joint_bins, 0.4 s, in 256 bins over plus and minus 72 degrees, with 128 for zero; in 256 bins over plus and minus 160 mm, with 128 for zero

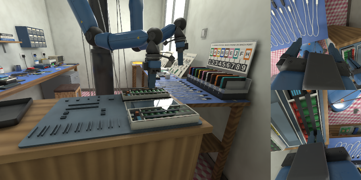R joints -37 20 76 0 -96 146, 461 70 922, 0 0 -100, -95 32 0, 11. L joints 26 -6 123 0 -109 15, 379 360 1008, 13 6 -99, 65 -76 4, 94. Torso joints 816. Base. Camera 926 -296 1102, -81 48 -33, 51 86 1

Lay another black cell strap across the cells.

129 128 123 129 133 126 0 128 128 128 128 128 128 255 128 128 128 128
